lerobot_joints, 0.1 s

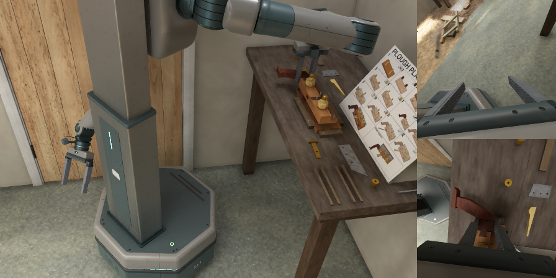R joints 78 50 -101 105 -104 73 3, 559 -291 872, 0 0 -100, 82 -57 0, 41. L joints -4 -6 127 37 128 42 100, -256 251 392, -56 -31 -77, -17 95 -26, 128. Torso joints 793. Base. Camera -753 -1030 1845, 53 51 -67, 71 -70 3
{"right_j1.pos": 77.5, "right_j2.pos": 49.9, "right_j3.pos": -100.6, "right_j4.pos": 105.4, "right_j5.pos": -103.6, "right_j6.pos": 72.7, "right_j7.pos": 3.1, "right_grip.pos": 32, "left_j1.pos": -4.4, "left_j2.pos": -6.0, "left_j3.pos": 127.2, "left_j4.pos": 37.3, "left_j5.pos": 128.0, "left_j6.pos": 42.1, "left_j7.pos": 99.9, "left_grip.pos": 100, "t1.pos": 793.2, "forward.pos": 0.0, "left.pos": 0.0, "turn_left.pos": 0.0}

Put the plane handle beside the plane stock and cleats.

{"right_j1.pos": 77.2, "right_j2.pos": 49.8, "right_j3.pos": -100.6, "right_j4.pos": 105.0, "right_j5.pos": -103.7, "right_j6.pos": 72.4, "right_j7.pos": 2.9, "right_grip.pos": 24, "left_j1.pos": -4.5, "left_j2.pos": -6.0, "left_j3.pos": 127.2, "left_j4.pos": 37.3, "left_j5.pos": 128.0, "left_j6.pos": 42.1, "left_j7.pos": 100.0, "left_grip.pos": 100, "t1.pos": 793.2, "forward.pos": -0.2, "left.pos": 0.0, "turn_left.pos": 0.0}
